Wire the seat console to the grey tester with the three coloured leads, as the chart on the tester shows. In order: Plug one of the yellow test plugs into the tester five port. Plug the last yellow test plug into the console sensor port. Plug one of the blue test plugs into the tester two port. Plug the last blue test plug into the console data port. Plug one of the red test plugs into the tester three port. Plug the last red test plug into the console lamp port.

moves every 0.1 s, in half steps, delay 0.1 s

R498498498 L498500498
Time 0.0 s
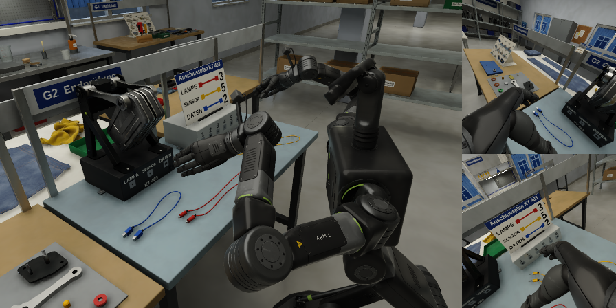C530 R526609567423559477484517597096t515488623i521606624m504606625r487607622l472604602e637610570 L474607440462563567586498550096t515512623i521394624m504394625r487393622l472396602e510608348

Rm500498500
Ri498500500m500481499r500489501l500498501
Ri496500500m500456485r500458494l502476507
Ri495500500m502445462r502437467l506446496
Rm502460457r503450448l507439468
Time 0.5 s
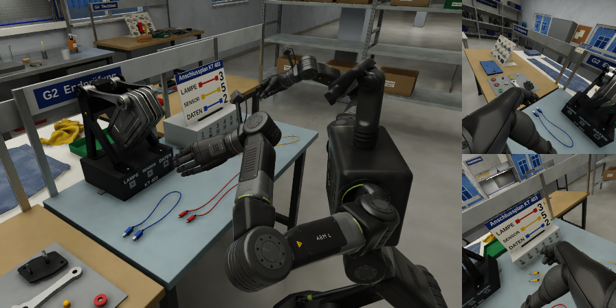C530 R526609567423559477484517597080t515488623i517606624m504560609r488562613l474576609e637610570 L474608440462563567586498550096t515512623i521394624m504394625r487393622l472396602e510608348

Ri498500500m502483470l505462455
Rm501496487l501489465
Rm500499494l500500486
Ri500499500m500500495r500501495l500501494
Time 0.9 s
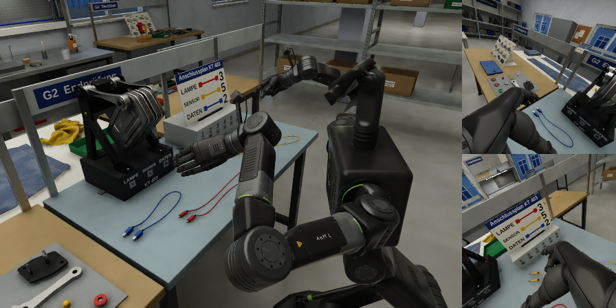C530 R526609567423559477484517597072t515488623i515605624m506544578r490539571l478538563e637610570 L474608440462563567586498550096t515512623i521394624m504394625r487393622l472396602e510608348

R496508494502492500500t500506501i500494501 L503508478498504500500
R493522487506478498500t500511501i500489501 L509524449496510500500
R489538481510464499500t500512501i500486498 L514540413494516498500
R486546477514454497500t500510499i500486492 L518552389494520498500
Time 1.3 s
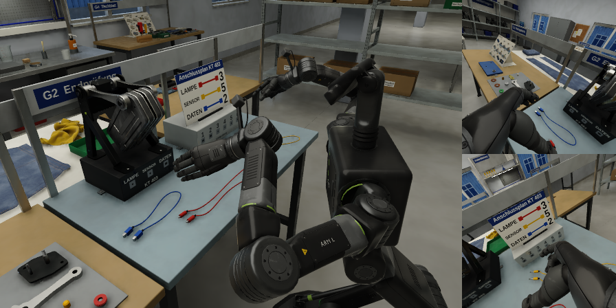C530 R525613566426561470473514595056t515498624i516593625m506544574r490540566l478539560e639611569 L476612432466565568589499546096t515512623i521394624m504394625r487393622l472396602e516612338

R482554475514450497500t500510493i500487484 L520558379492524497500
R482554475514450497500t500513486i501489486 L520560379492526499500
R482556477514450497500t500511484i501490491 L520558381490524497500
R480556477514448497500t501510489i501489498 L520558381490524497500
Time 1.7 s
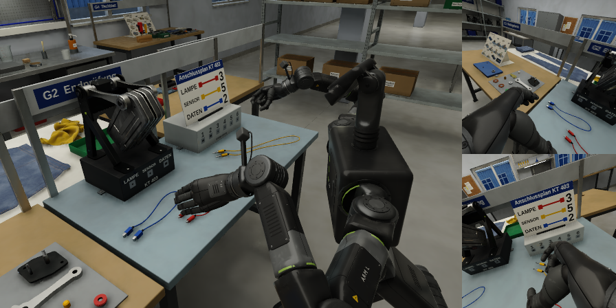C530 R523624560441566453443507582032t516514612i516576608m506544574r490540566l478539560e641614568 L480623409478569569595500531096t515512623i521394624m504394625r487393622l472396602e543621316

R478558476514448497500t501511495i500494500 L520560381490524497500
R480558477514448497500t501510498i500495500 L518560381492524499500
R478558474514448497500t500503499i500497499 L518560379492524499500e637490483
R478556474514448497500 L518558379490524499500e613496494
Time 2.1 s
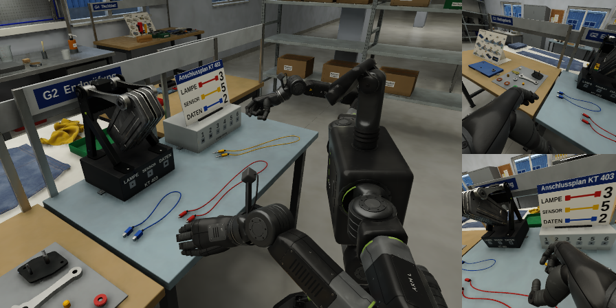C530 R520635555460571442418502558017t517524606i517568608m506544574r490540566l478539560e636617572 L485635386489573567599500515096t515512623i521394624m504394625r487393622l472396602e573620308

R480550477512454497500t500499500i500498500 L515552393492522497500e580500499
R483542481510462497500t501503500 L512544413492518497500
R489528487508474499500t501504500 L508530442494514500500
R492514493504486500500t500501499i500498499 L506516470
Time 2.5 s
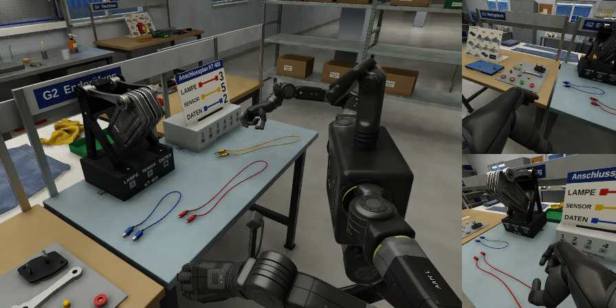C530 R517643551477576439406500535015t517525606i517567608m506544574r490540566l478539560e628619575 L488644369498576565600500503096t515512623i521394624m504394625r487393622l472396602e585620309

R496506500502494500500t500504499i501494498m500500498r500500498l501501498 L503506488
Rt499500500i500499499m500500501r500500499l500501500
R498500500t500504499i500497499m500500499r500500499l500500499
Rt500500501i499503501m500500501r500500501l500500501 L496500500
hold
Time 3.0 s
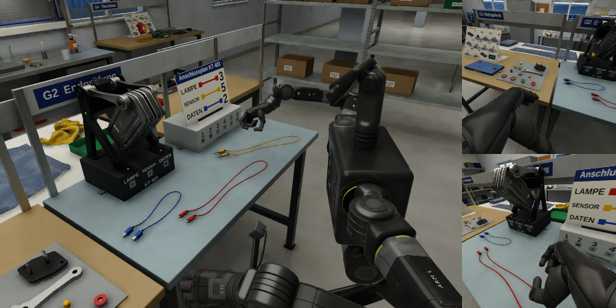C530 R517644551479576439405500532010t517528605i518564607m506543573r490540565l478539559e628619576 L488644367498576564600500502096t515512623i521394624m504394625r487393622l472396602e586620309

hold
Ri500501500
hold
R496498500 L496498502
hold
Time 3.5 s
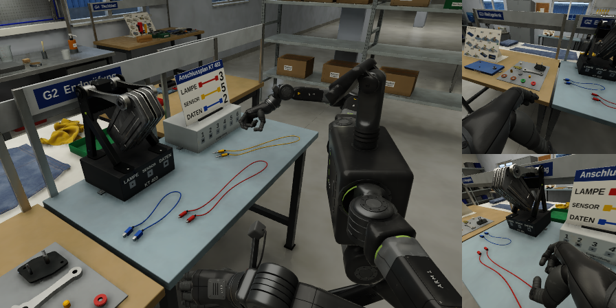C530 R517644551479577439405500532012t517528607i517566608m506543574r490540566l479539560e628619576 L488644367498576564600500502096t515512623i521394624m504394625r487393622l472396602e586620309

hold
R498500502
hold
B501501499
B508506495
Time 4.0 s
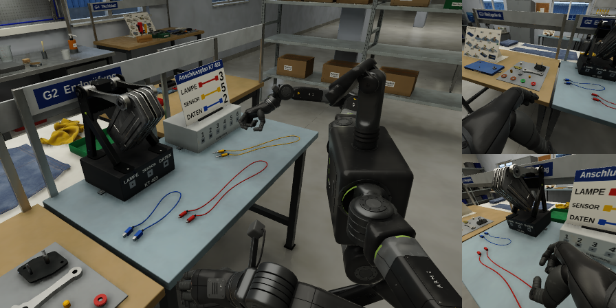C530 R517644551479577439405500532012t517528607i517566608m506543574r490540566l479539560e628619576 L488644367498576564600500502096t515512623i521394624m504394625r487393622l472396602e585620309

B519514487
B532523478
B542529471
B547532468
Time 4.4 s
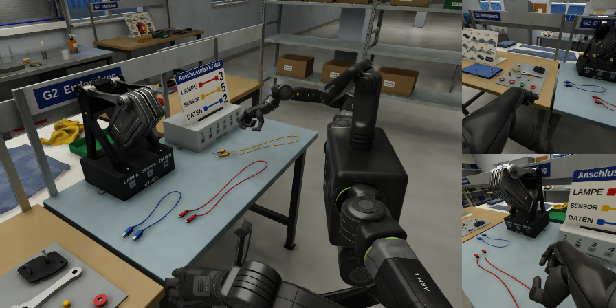C530 R512644550476576440407500537012t517528607i517566608m506543574r490540566l479539560e621619568 L475644367501577564600501498096t515512623i521394624m504394625r487393622l472396602e564620303

L498500500 B547533467
B542529471
B532523478
B521515486
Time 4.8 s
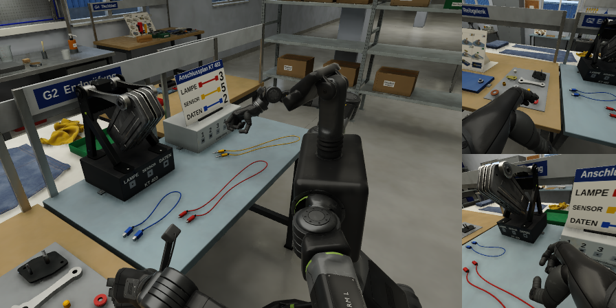C530 R500644546471577443411500545012t517528607i517566608m506543574r490540566l479539560e613619556 L447645368507576564599500489096t515512623i521394624m504394625r487393622l472396602e534620297

hold
hold
hold
L502498500500500500500
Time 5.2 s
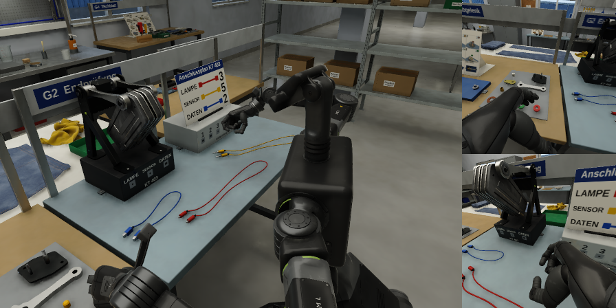C530 R499644546470576443411500546012t517528607i517566608m506543574r490540566l479539560e612619554 L443644369508577564599500487096t515512623i521394624m504394625r487393622l472396602e530620296

hold
hold
hold
hold
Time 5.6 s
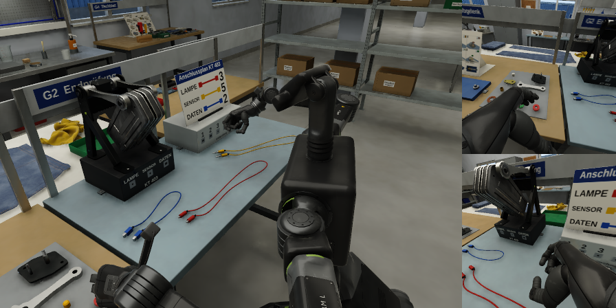C530 R498644546470577443411500546012t517528607i517566608m506543574r490540566l479539560e612619555 L443645369508576564599500487096t515512623i521394624m504394625r487393622l472396602e530620296

hold
hold
hold
R498520526500508500500
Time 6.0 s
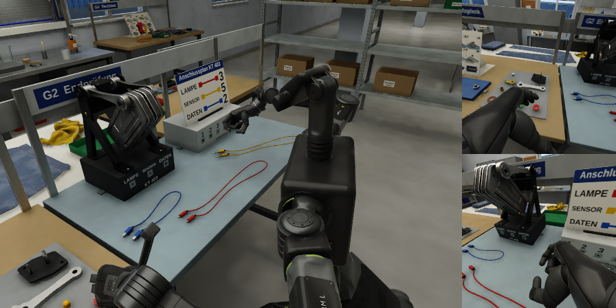C530 R499644546470576443411500546012t517528607i517566608m506543574r490540566l479539560e612619554 L443644369508576564599500487096t515512623i521394624m504394625r487393622l472396602e530620296

R498542554500518498500
R501564578502528498500
R500576588502534496500
R498586590502540496500
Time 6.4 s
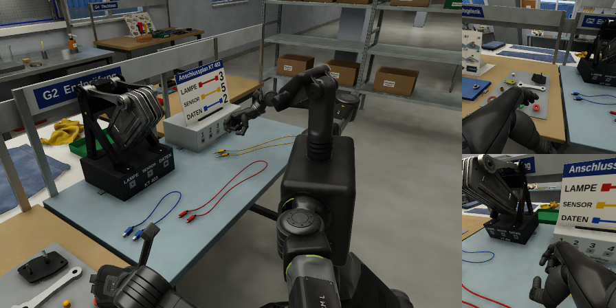C530 R499652556464577448418500557013t517528607i517566608m506543574r490540566l479539560e613618554 L443644369508576564599500487096t515512623i521394624m504394625r487393622l472396602e530620296

R494590584502546496500
R492586566504546496500e483490509
R489580547504546496500e479500513
R486568529504542498500
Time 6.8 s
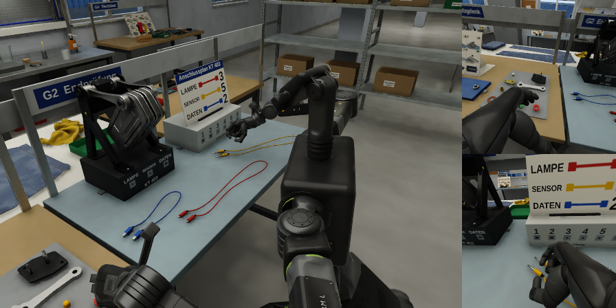C530 R498669572453579461437501578013t517528607i517566608m506543574r490540566l479539560e610616555 L443644369508577564599500487096t515512623i521394624m504394625r487393622l472396602e530620296

R485556515502538498500
R488538505502528500500
R490518501502518500500
R494506500
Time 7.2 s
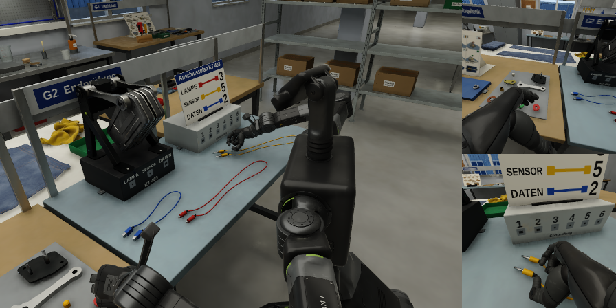C530 R495679575446580473456500590013t517528607i517566608m506543574r490540566l479539560e607619557 L443644369508577564599500487096t515512623i521394624m504394625r487393622l472396602e530620296

hold
hold
hold
R494508500502500496500
R490516499505502492500
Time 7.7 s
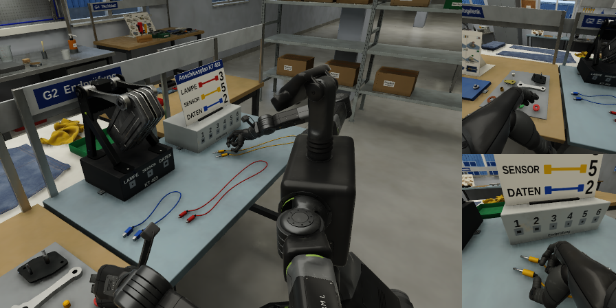C530 R495680575445580474458500591013t517528607i517566608m506543574r490540566l479539560e606619558 L443644369508576564599500487096t515512623i521394624m504394625r487393622l472396602e530620296

R486524497505502488500
R486526497505502486500
R486526497505500486500
R486522497505500490500
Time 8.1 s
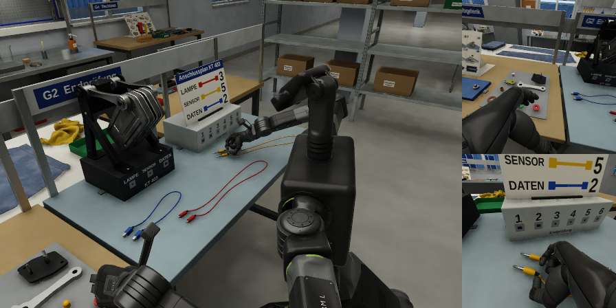C530 R493684575451584478459500591013t517528607i517566608m506543574r490540566l479539560e601621560 L443644369508576564599500487096t515512623i521394624m504394625r487393622l472396602e530620296

R480516495504500494500
R475510490
R476508492500500498500
R482506495t500503500i500498501
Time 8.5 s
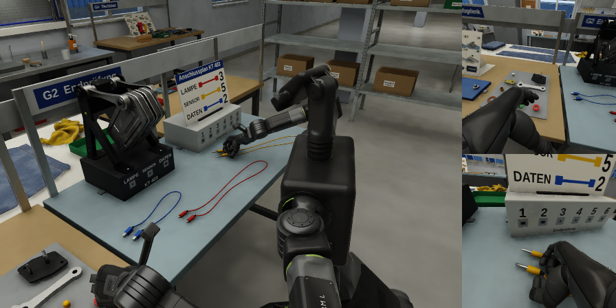C530 R490687573454587479458500591013t517528607i517566607m506543574r490540566l479539560e597623562 L443644369508576564599500487096t515512623i521394624m504394625r487393622l472396602e530620296

R490506499t500505500i500495501
R494506500
Ri501494500
Ri501494499
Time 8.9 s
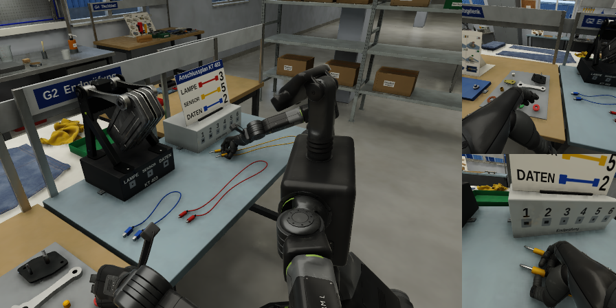C530 R488688573455587480459500591006t517532607i518562609m506543574r490540566l479539560e595623562 L443644369508576564599500487096t515512623i521394624m504394625r487393622l472396602e530620296

Rt501502500i501494500
Rt500498499i500499499
Rt501503498i501495497m500500499r500500499l500500499
Rt501508496i502491495m500500497r500500497l500500497
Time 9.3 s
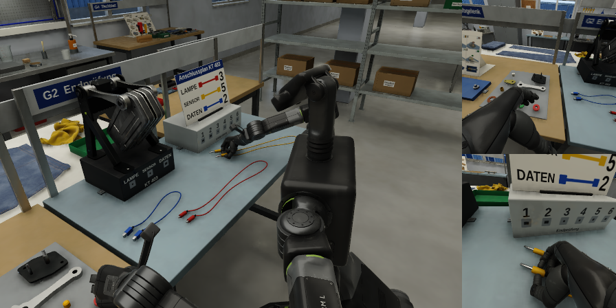C530 R488688573455587480459500591005t517531606i518558608m506543574r490540566l479539560e595623562 L443644369508576564599500487096t515512623i521394624m504394625r487393622l472396602e530620296

Rt501511496i502489495l501500497
Rt501510496m500500497r500500497
Rm500500497r500500497l501501498
Rt501510495i501490494m500500497l500500498
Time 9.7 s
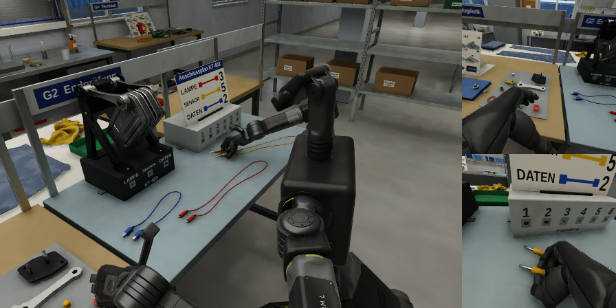C530 R488688574455587480459500591002t518533606i519556608m506543570r490540563l479539557e595623562 L443644369508576564599500487096t515512623i521394624m504394625r487393622l472396602e530620296

Rt501510495m500500497r500500497l500500498
Ri502489494m500500497r500500497l500500498
hold
Rm500500497r500501497l500501498
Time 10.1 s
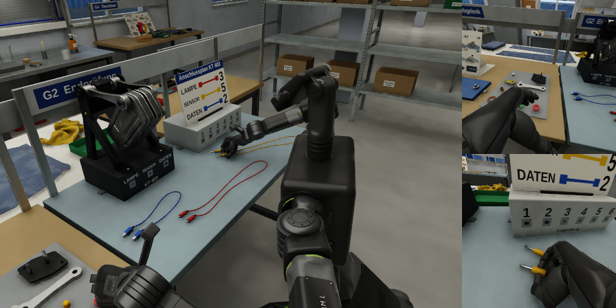C530 R488688573455587480458500591001t518534606i518557608m506544566r490540560l479540554e595623562 L443644369508576564599500487096t515512623i521394624m504394625r487393622l472396602e530620296

hold
R502494500498502500500
R506464504496508500500m500501499r499501498l500501498
R513434513492518501500
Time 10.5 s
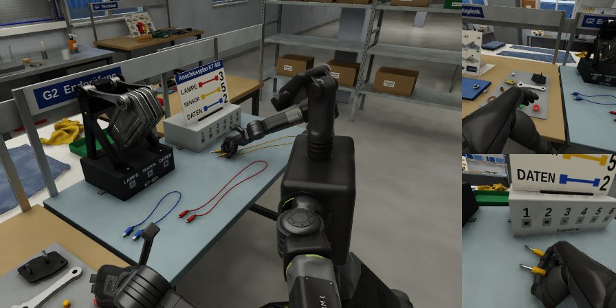C530 R488688573455587479459501591001t518534606i518557608m506544564r490541558l479541552e596623562 L443644369508576564599500487096t515512623i521394624m504394625r487393622l472396602e530620296

R526420530483532507500t501507497i502492496m500501499
R541430545477544510500t500504498i501494497r500501499
R554444566475550514500
R561458580475552514500e548496477
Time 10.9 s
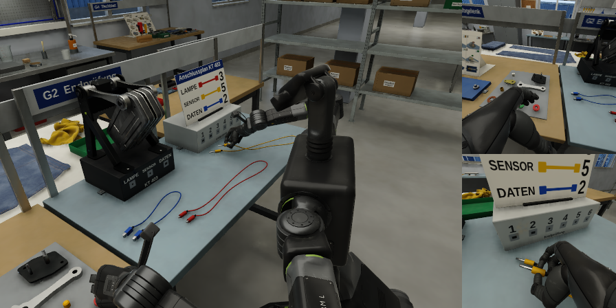C530 R494674579446582481480510598002t517534606i519557608m506545563r490542556l478542551e604620559 L443644369508576564599500487096t515512623i521394624m504394625r487393622l472396602e530620296

R566472599477552510500e539500481
R565486611478552505500e521502489
R558498620476550496500e498502502
R548510625474548492500
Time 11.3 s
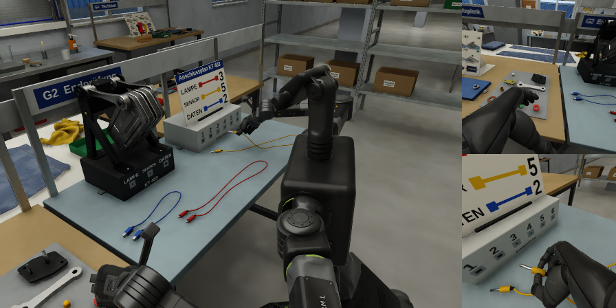C530 R506669599436576490513524596002t517534606i518557608m506545563r490543556l478542551e608620557 L443644369508576564599500487096t515512623i521394624m504394625r487393622l472396602e530620296

R528520626473548488500
R508528617475546488500t501506497i502492496
R486530589479540491500t501507497
R476528561484532493500t501508496i502490495
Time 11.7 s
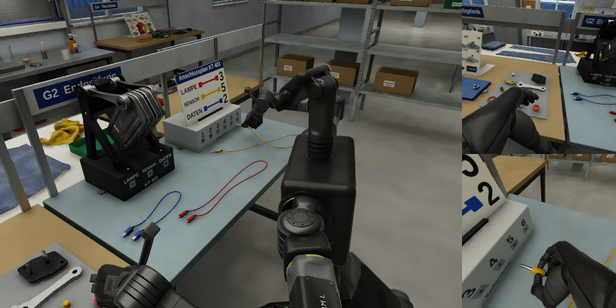C530 R512673622438579495543539582002t517534606i519557609m506545563r490543556l478542551e595622562 L443644369508577564599500487096t515512623i521394624m504394625r487393622l472396602e530620296

R476518530490520497500t501509495i501489494
R485508513t501507496i501491495
Rt501504498i501494497
hold
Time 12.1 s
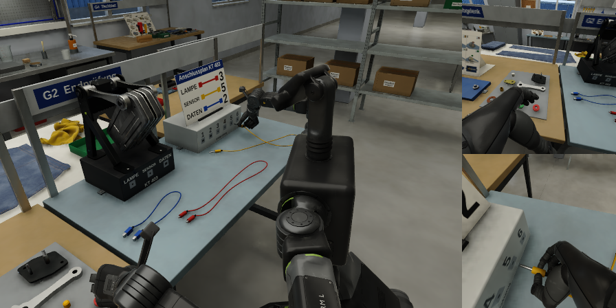C530 R508676628439579497553543573002t517534606i519557608m506545563r490543556l478542551e588624564 L443644369508577564599500487096t515512623i521394624m504394625r487393622l472396602e530620296

hold
Rt500505498
hold
R494498502500500498500
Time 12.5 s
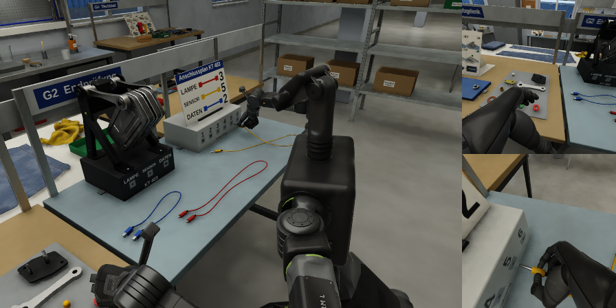C530 R508676628439579497552543574002t518534607i519557609m506545563r490543556l478542551e588624564 L443644369508577564599500487096t515512623i521394624m504394625r487393622l472396602e530620296

R490496505498500496500
R485494507498500494500
R485496507498502496500
R486498505
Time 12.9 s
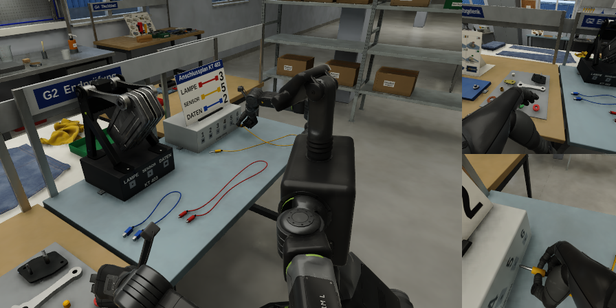C530 R507676629441581497554542573002t517534607i519557609m506545563r490543556l478542551e584624565 L443644369508577564599500487096t515512623i521394624m504394625r487393622l472396602e530620296

R490500505
R492498505
R492498503
hold
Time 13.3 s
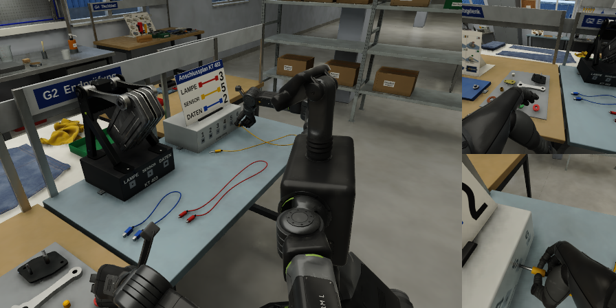C530 R505676631441581497554542573002t517534607i519557609m506545563r490543556l478542551e582625566 L443644369508577564599500487096t515512623i521394624m504394625r487393622l472396602e530620296

hold
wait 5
Rt500506497i501492496m500500501r500500501l500500501
R498498502t501510495i502489494
R492498505t502512493i503487492
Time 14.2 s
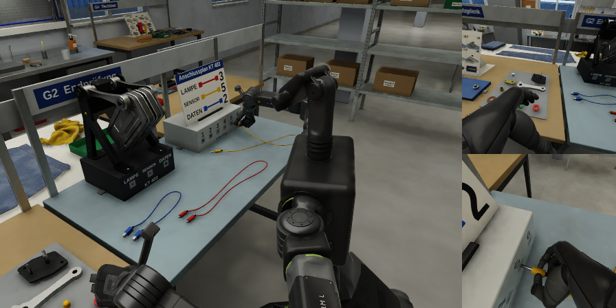C530 R504676631441581497554542573002t517534606i518557609m506545563r490543557l478542551e582625566 L443644369508577564599500487096t515512623i521394624m504394625r487393622l472396602e530620296

R483498507
R480498507t502513494m500500499r500500499
R480496507l501500499
R477496508t502515492i503485490
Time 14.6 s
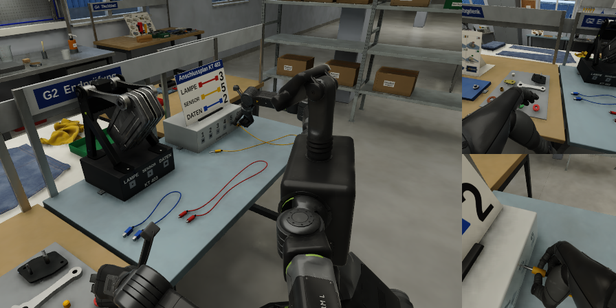C530 R502676632442581497555542572002t517534606i518556608m506545563r490543556l478542551e579625566 L443644369508577564599500487096t515512623i521394624m504394625r487393622l472396602e530620296

R473496510t503517490i504483488
R473498510t503520488i504480486r500501500
R471496508t504522487i505478484
R469496508t505524485i505477482
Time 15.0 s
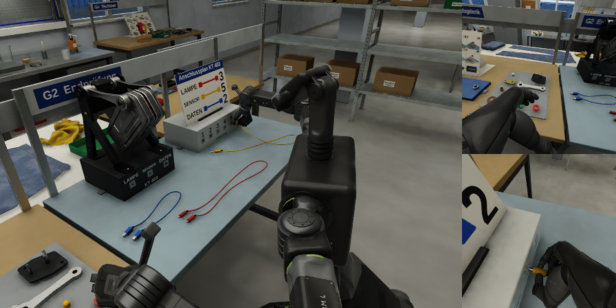C530 R500676634442581497555542572001t515535606i518557608m506545563r490543556l478542551e575626566 L443644369508576564599500487096t515512623i521394624m504394625r487393622l472396602e530620296

R469496510t506525484i506476481
hold
hold
hold
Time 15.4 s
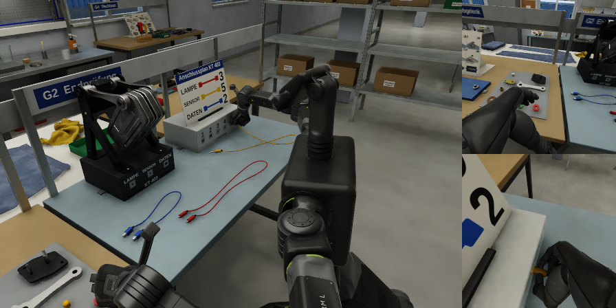C530 R498676635442581497555542572001t515535606i518557609m506545563r490543556l478542551e572626567 L443644369508577564599500487096t515512623i521394624m504394625r487393622l472396602e530620296

R484496501
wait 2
R490498501
R498498500
R502500498
